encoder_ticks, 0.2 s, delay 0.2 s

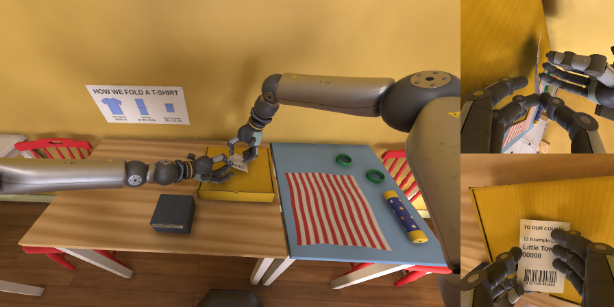R joints 102 16 -114 74 -55 26 -116, 629 -18 119, 0 34 -94, 2 -94 -34, 40, tips 0 -29 145, 23 27 147, 0 28 147, -23 28 146. L joints 84 52 -117 115 5 -7 -99, 560 22 124, 46 -79 -40, 29 -29 91, 0, tips 0 11 145, 23 -21 146, 0 -3 143, -23 -21 146. Torso joints 685. Base. Head 2 46. Camera 136 3 633, 69 2 -72, 3 -100 0
3209,2235,755,2893,1421,2345,724,40,0,-29,145,23,27,147,0,28,147,-23,28,146,2999,2641,721,3362,2108,1968,918,0,0,11,145,23,-21,146,0,-3,143,-23,-21,146,685,0,0,2048,2068,2570

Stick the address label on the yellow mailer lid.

3238,2129,679,2791,1386,2407,614,27,0,-23,145,23,22,146,0,23,147,-23,23,146,2999,2640,721,3362,2108,1967,918,0,0,7,144,23,-22,146,0,1,139,-23,-21,146,685,0,0,2048,2067,2571
